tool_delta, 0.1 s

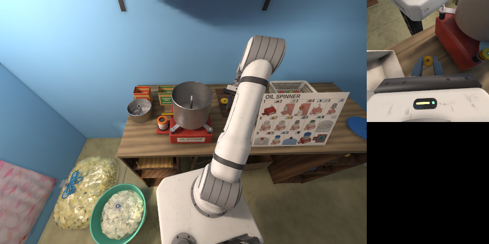R 269 555 518, -29 70 -66, -91 0 40, 25. Base. Camera 689, 0 80 60, 100 0 0

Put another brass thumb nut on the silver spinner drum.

R529510518486500514495
